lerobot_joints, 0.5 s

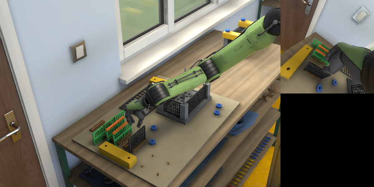R joints 15 42 79 -90 79, 459 -573 143, -1 -8 -100, 2 -100 8, 21, tips 15 29 125, 23 65 126, 6 65 125, -10 41 66. Torso joints 849. Base. Camera 1278 201 1037, -62 -56 -55, -64 77 -6
{"j1.pos": 15.2, "j2.pos": 42.3, "j3.pos": 78.9, "j4.pos": -90.0, "j5.pos": 78.5, "grip.pos": 22, "thumb_x.pos": 14.7, "thumb_y.pos": 28.8, "thumb_z.pos": 124.6, "index_x.pos": 23.4, "index_y.pos": 64.5, "index_z.pos": 125.7, "middle_x.pos": 5.8, "middle_y.pos": 65.0, "middle_z.pos": 125.4, "ring_x.pos": -10.0, "ring_y.pos": 40.5, "ring_z.pos": 65.9, "t1.pos": 848.7, "forward.pos": 0.0, "left.pos": 0.0, "turn_left.pos": 0.0}

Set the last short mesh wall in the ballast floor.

{"j1.pos": 15.2, "j2.pos": 42.1, "j3.pos": 79.7, "j4.pos": -90.4, "j5.pos": 78.8, "grip.pos": 22, "thumb_x.pos": 14.8, "thumb_y.pos": 28.3, "thumb_z.pos": 124.5, "index_x.pos": 23.4, "index_y.pos": 64.6, "index_z.pos": 125.7, "middle_x.pos": 5.8, "middle_y.pos": 65.0, "middle_z.pos": 125.4, "ring_x.pos": -10.0, "ring_y.pos": 40.5, "ring_z.pos": 66.0, "t1.pos": 848.7, "forward.pos": -0.3, "left.pos": 0.0, "turn_left.pos": 0.0}
